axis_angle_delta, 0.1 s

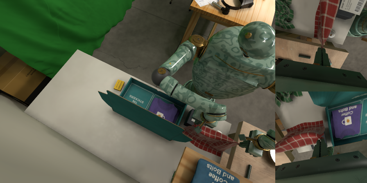R 447 -43 1019, 0 -1 -100, 0 -100 1, 2. L 445 205 1019, 0 0 -100, -100 -1 0, 2. Base. Camera 771 -256 1864, -35 -17 -92, -48 88 2

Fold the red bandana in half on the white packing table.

right position: 0.0 0.0 0.0; rotation: -0.29 0.26 -0.92 0.1; gripper: 0.4
left position: 0.0 0.0 0.0; gripper: 0.0
base: 0.0 0.0 0.0
